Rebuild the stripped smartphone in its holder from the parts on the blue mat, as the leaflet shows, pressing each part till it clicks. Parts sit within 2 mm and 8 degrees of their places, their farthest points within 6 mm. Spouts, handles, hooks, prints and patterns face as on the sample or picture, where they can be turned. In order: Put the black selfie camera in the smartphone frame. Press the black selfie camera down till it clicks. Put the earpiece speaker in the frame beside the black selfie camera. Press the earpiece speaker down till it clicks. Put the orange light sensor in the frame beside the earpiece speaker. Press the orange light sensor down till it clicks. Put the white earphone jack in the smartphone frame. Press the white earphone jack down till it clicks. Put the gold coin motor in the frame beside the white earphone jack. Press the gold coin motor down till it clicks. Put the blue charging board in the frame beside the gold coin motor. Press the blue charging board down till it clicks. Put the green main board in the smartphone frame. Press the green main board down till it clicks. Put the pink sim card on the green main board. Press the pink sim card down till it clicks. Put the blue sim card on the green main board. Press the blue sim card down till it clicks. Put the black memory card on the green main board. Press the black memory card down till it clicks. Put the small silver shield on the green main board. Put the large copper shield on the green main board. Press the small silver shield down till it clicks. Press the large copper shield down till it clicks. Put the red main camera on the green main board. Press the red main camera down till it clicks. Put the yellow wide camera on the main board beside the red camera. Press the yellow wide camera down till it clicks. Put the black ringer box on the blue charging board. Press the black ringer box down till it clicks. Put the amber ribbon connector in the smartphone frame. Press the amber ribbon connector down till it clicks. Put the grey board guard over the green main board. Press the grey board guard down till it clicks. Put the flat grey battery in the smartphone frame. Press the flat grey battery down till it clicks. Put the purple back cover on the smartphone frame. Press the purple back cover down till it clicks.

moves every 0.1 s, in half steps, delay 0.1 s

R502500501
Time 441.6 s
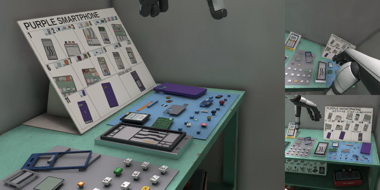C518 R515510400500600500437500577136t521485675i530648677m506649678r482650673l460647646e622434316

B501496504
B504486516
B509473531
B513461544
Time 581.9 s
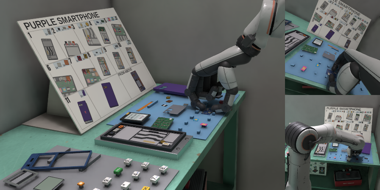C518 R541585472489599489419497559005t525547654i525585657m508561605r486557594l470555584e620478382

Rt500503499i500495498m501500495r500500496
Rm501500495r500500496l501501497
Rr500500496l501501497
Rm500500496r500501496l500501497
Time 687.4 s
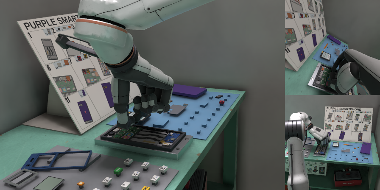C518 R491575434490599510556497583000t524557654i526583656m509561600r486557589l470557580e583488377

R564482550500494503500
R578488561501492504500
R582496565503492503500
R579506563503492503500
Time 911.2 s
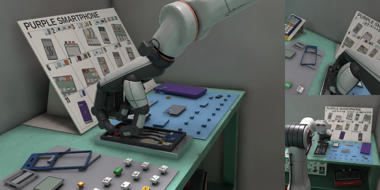C518 R481580429488598486417498556003t524548655i525585657m509561603r486557592l470556583e606484379

R506476506t501505500i501494500
R511472512t500505500l500500501
R511480512t500504500i501494499m500501501
R510492510t500503500i501494499
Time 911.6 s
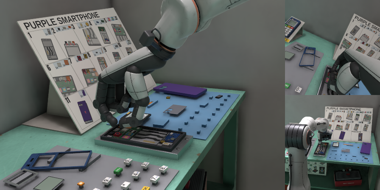C518 R483575431488598486417498556000t524553655i526580657m509561605r486557594l470556585e607483379

R506498506t500503500i500495500
R503498503t500504500i500496500
Rt500504500
Rt500502498i500497498r500500499
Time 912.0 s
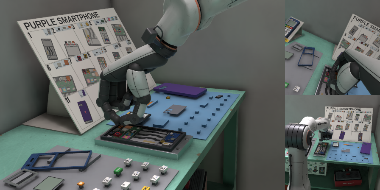C518 R483575432488598486417498556000t524556655i526575657m509562605r486557594l470556585e608483379

Rt501504497i501494497m500500495r500500496l501500496
Rt501502498i501496498
Rt500502499m500500495r500500496
Rm500500496r499500496l500501497
R501500499t500502499i500498499r499501496
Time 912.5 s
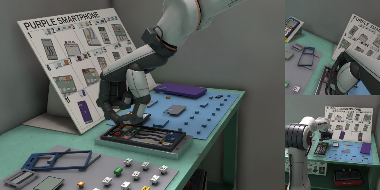C518 R483575432488598486417498556000t525557654i527574657m509562600r486557590l470556581e608483379

R497502494l500501498
R495504489t500501499r500502498
R495510489i501499499r500501499
R496516490
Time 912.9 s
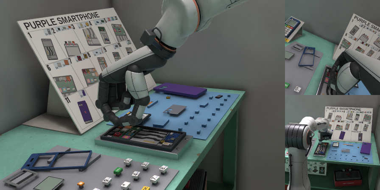C518 R483576431488598485417498556000t524556654i527574657m509562597r486558586l470557578e607483379

R497514494
R500510497
R503508500
R503508500
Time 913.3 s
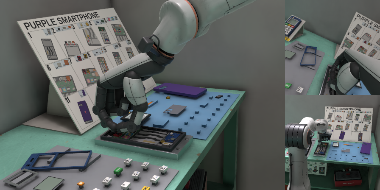C518 R482579429488598486417498556000t524556654i527574656m509562597r486558586l470557578e606484379

R503510500
R503514500t501509496i501491495
R503524500t503517492i503484491m500501498r500501499l500500499
R503530500t503521490i504480488m500501496r500501497l500501497
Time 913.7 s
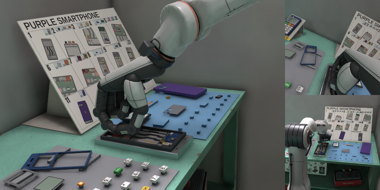C518 R482580429488598486417498556000t525557652i527573655m509562597r486558586l470557578e606484380

R503530500i504481489m500500496r500501496
R504530499m500500496r500501496l501501497
Rm500501496r500501497l500501497
Rr499501497
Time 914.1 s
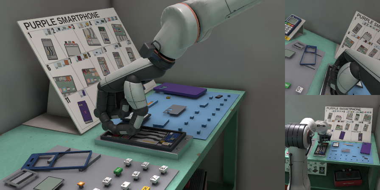C518 R481581429487598486417497556000t525558652i527572654m509563592r486560582l469558575e606484380

R504526499m500501498r499501498
R506508497
R507488502
R515466524500498500500t502512494i502489493m500500503r500499502l501499502
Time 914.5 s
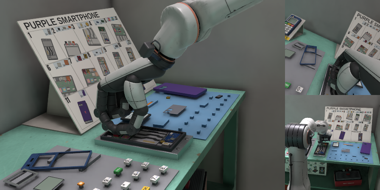C518 R482580429488598486417498556000t524559653i527573655m509564589r485560580l469559573e606484379

R526450550t501499499i500502498m500498510r500499505l502496504
R534462570499498501500t500490502i497512501m500499509r500499509l501497510
R538482583t499489502i495512501m500498511r500498507
R540496591499496499500t500491502m499500508r500499503
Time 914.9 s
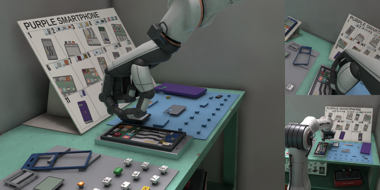C518 R487573439488598486416497555000t525556653i528577655m509562598r486559585l470556578e609483380

R540498591m499500503r500500503l501500503
R540500591500498500500i500501500m500501502r500500503
R542498590501498501500m500500501
R540498589503498500500r500500502
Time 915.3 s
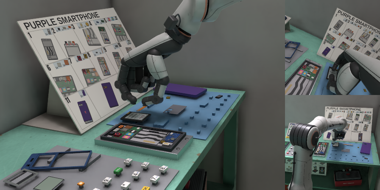C518 R495573459488598484415498553005t524547655i525585657m509562604r486558591l470555584e606485387

R540498589501498499500r500499502
R539500587500496500500
R542500590
R539500587501498499500
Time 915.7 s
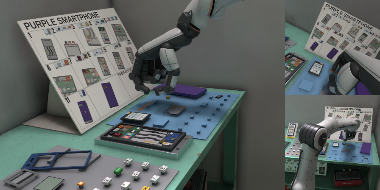C518 R504573479489598484414498550005t525547655i525586657m509562605r486557593l470555584e604488397

R539498587501498499500
R536502581501498501500
R532508571501498501500
R527514557
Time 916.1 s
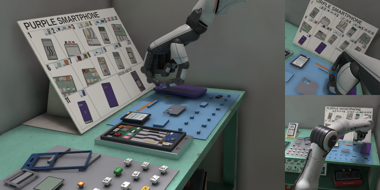C518 R513573500489598484412498548005t525547655i525586657m509562605r486557593l470555584e602495411

R519518540
R512516521
R505512509
R501506501
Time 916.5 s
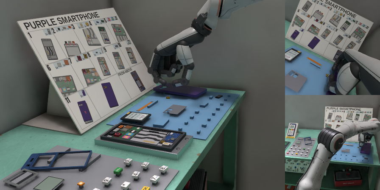C518 R517577508489598484412498548005t525547655i525586657m509562605r486557593l470555584e602498416

hold
hold
hold
R500498497
hold
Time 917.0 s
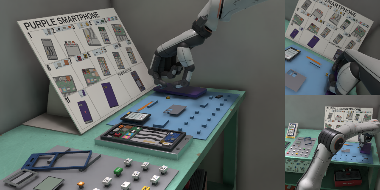C518 R517578508489598485412498548005t525547655i525586657m509562605r486557593l470555584e602498416

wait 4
R500498497
hold
hold
hold
R499504490500498500500
R495510483
R493518484500498500500
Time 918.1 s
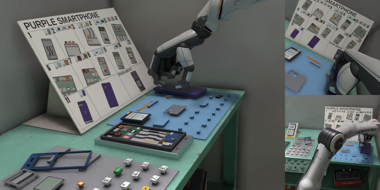C518 R516579507489598484412498547005t525547655i525586657m509562605r486557593l470555584e602498415

R496520487500496500500
R497520491
R500516497
R501512499
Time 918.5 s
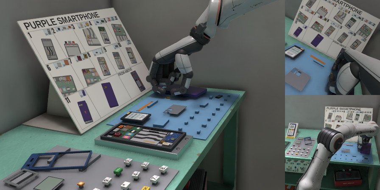C518 R515583505490598484411498546005t525547655i525586657m509562605r486557593l470555584e601498415

R501508499
hold
R501500499
Rt500503500i500497500
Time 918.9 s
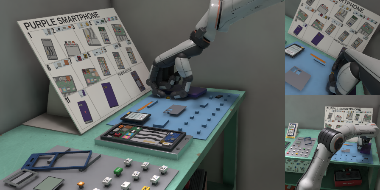C518 R515585505490598484411498546005t525547655i525586657m509562605r486557593l470555584e601498416

Rt500505500i501495500
hold
Rt500504500i501495500
Rt500503500i500495500
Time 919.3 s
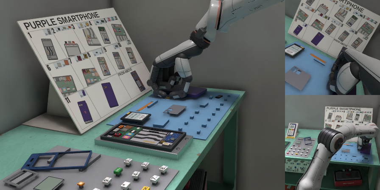C518 R515585505490598484411498546000t525552655i526581657m509562605r486557593l470555584e601498416

Rt500503500i500495500
Rt500500499i500498498
Rt500501498m500500496r500501496l500501497
Rm500500495r500500496l501500496
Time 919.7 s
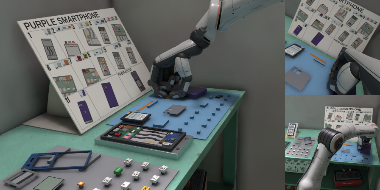C518 R515585505490598484411498546000t525552654i526580657m509562604r486557593l470556584e601498416

Rt500503499i500496499r500500496l501501496
Rm500500495r500500496l501501496
hold
Rm500501496r500501497l500501497
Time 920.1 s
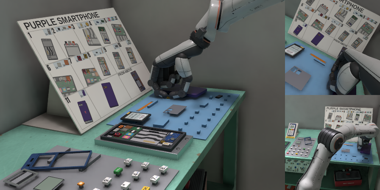C518 R515585505490598484411498546000t525552655i526579657m509562598r486557587l470557578e601498416

R501498499
R501496499
R501492499
R500486500
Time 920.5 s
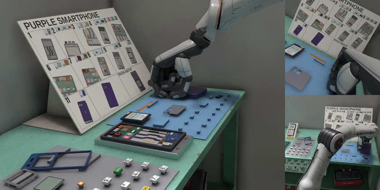C518 R515585505490598484411498546000t525552655i526579657m509563596r486558585l470558577e601498416

R499480499
R495464491
R491450481
R480450456500502500500
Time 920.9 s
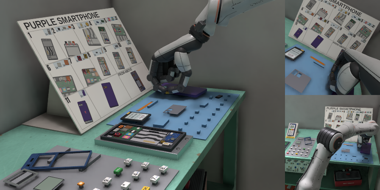C518 R514578503490598484411498546000t524552655i526579657m509563596r486558585l470558577e602497414

R468462429500504500500
R462478411
R464490410500502500500
R462496409500504500500
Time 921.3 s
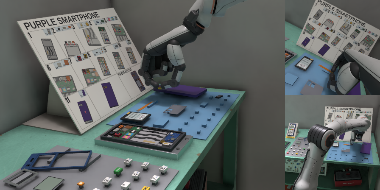C518 R506573486489598485412498548000t524552655i526579657m509563596r486558585l470558577e603490401

R464498410
R465498412500502500500
R464498410500504500500
R464498410
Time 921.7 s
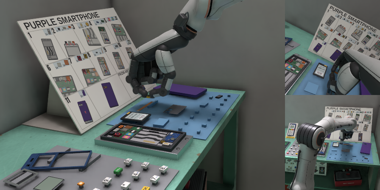C518 R499573469489598486414498551000t524552655i526579657m509563596r486558585l470558577e605487393

R464498410499502501500
R465498412499504501500
R464498410
R466500419500502500500
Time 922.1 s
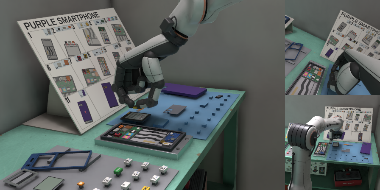C518 R491573449488598486415497553000t524552655i526579657m509563596r486558585l470558577e607484384

R469504427
R477510441
R483514456497502500500
R492514474
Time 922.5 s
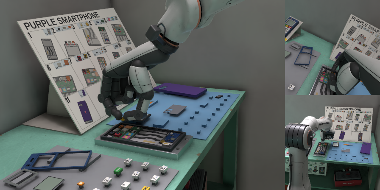C518 R484574434488598486416498554000t524552655i526579657m509563596r486558585l470558577e608483380

R497512489
R500506497
hold
hold
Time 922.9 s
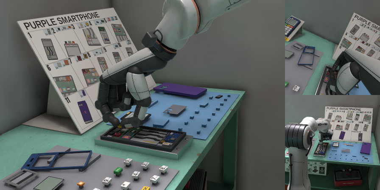C518 R483577432488598485416498555000t524552655i526579657m509563596r486558585l470558577e607483380

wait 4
R503498503
hold
hold
hold
